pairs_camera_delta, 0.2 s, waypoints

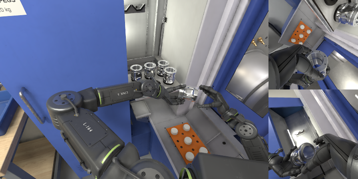R 302 31 608, -92 -18 34, 30 -89 34, 81, tips 13 -10 103, 18 89 104, 3 90 105, -11 90 102, -24 88 86. L 226 13 629, 98 -21 1, -14 -68 -72, 68, tips 12 1 106, 18 -85 105, 3 -76 106, -10 -75 102, -23 -75 92. Base. Camera 1478, -2 -76 -64

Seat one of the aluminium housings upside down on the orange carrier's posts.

R: position x=-23 y=-5 z=+9 rotation rx=+0.4 ry=-0.3 rz=+0.4 thumb thumb_x=+0 thumb_y=+0 thumb_z=+0 index index_x=+0 index_y=+0 index_z=+0 middle middle_x=+0 middle_y=+0 middle_z=+0 ring ring_x=+0 ring_y=+0 ring_z=+0 little little_x=+0 little_y=+0 little_z=+0 | L: position x=+0 y=+0 z=+0 rotation rx=+0.0 ry=+0.1 rz=-0.1 grip=-15 thumb thumb_x=+3 thumb_y=-45 thumb_z=-5 index index_x=-2 index_y=+29 index_z=+2 middle middle_x=+2 middle_y=+19 middle_z=-3 ring ring_x=+0 ring_y=+0 ring_z=+0 little little_x=+0 little_y=-1 little_z=+0 | base forward=+0 left=+0 turn_left=+0.0
